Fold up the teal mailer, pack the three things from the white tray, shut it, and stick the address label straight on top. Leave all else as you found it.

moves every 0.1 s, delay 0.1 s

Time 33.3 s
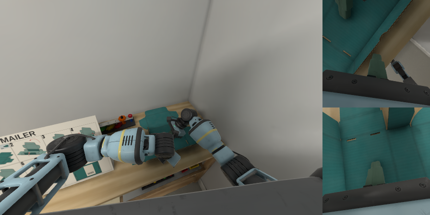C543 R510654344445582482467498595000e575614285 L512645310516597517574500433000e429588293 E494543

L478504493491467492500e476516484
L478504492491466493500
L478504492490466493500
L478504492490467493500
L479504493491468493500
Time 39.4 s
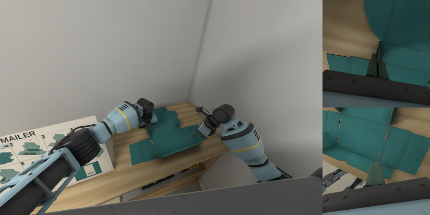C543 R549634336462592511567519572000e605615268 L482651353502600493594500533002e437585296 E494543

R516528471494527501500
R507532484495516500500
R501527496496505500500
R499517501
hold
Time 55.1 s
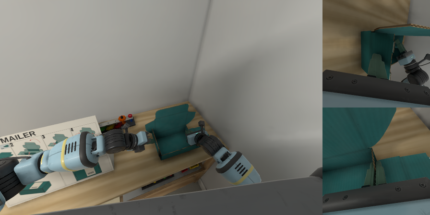C543 R544649355473559576594500533002e603622250 L492632327561569539573432506000e390590273 E494543

hold
L501501502501500500522
L501504509505500501500
L501507518509499503538e507504503
L500509522511499504500
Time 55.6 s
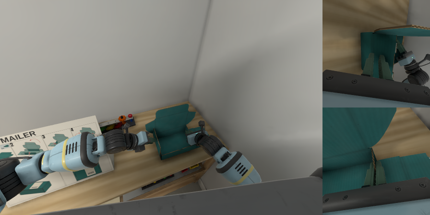C543 R544649355474559576595500533002e603622250 L493633328561568541573432503020e391591273 E494543

L502510518510499504511
L511512502506499503500
L520513489502498504500
L520514490498494514500
L513512500495488524497
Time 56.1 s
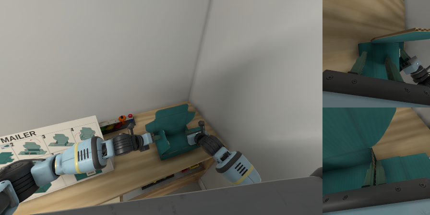C543 R544649355473560576594500533002e604622251 L496637334557565551577436495046e397597273 E494543

L506512506496484530500e554498533
L500512506498484531500
L498511504499486526500
L497509503500490518495
L496509503500492514500
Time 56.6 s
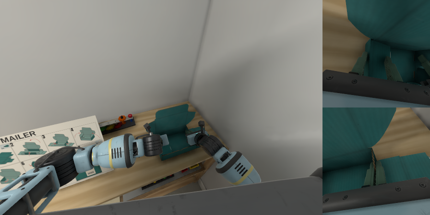C543 R544649355474560576595500533002e603622251 L500644335507583556596479520043e422597286 E494543

L497510503501492513492
L496511503504493512494
L497512503506496509497
L496513502504498505500
L497512500502499502494e502502499
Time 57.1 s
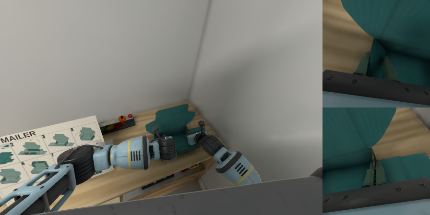C543 R544649355474560576595500532002e603622251 L498648336481578560595499532032e434598288 E494543

L497509500
L497505499499500500490
L496502499499500500490
L495500499499500501490
L494499498498500502490
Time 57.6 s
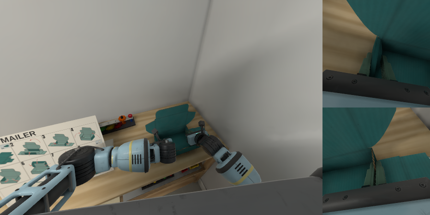C543 R544649355474560576595500533002e603622251 L497651336480576562595499532023e434599287 E494543

L494497499498500502490
L496498500499500501492
L498499500500500501493
L500500500500500501495
L500500500499500501495
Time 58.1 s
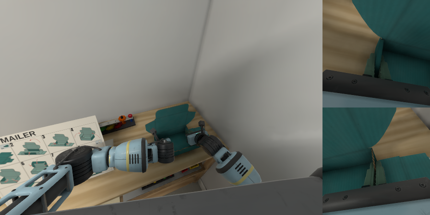C543 R544649355473559576594500533002e603622250 L495650336480577561595499532009e432599287 E494543

hold
L500500500500500500500
hold
hold
L500500500500500500507
L500501500
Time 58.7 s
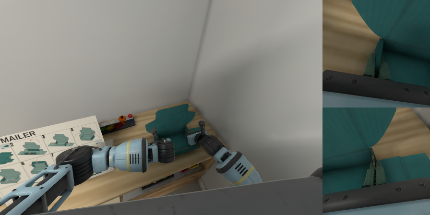C543 R544649355473559576594500533002e603622250 L495650336479577561595500532009e432598287 E494543

L500505500
L500509500
L500512500500500500507
L500515500499500500507
hold
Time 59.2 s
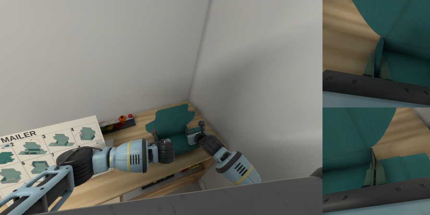C542 R544649355474560576594500533002e603622251 L495651336480577561595500532010e432599287 E494543

L500508500
hold
hold
L500503500500500500490
R499501500 L499501499
R493502497501499501500 L494500495499499500500
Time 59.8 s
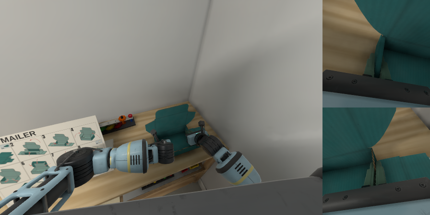C543 R544649355474560576594500533002e603622251 L495653335480577560595500532009e433600286 E494543

R484502493501498501500 L486500489499498500500e487499498
R474502487501498501500 L477501483499497500500e478500495
R468502483501497501500 L471501478499497500500e473502492
R465502482501496501500 L468501476499497500500
R464502482501496501500 L468501476499496500500
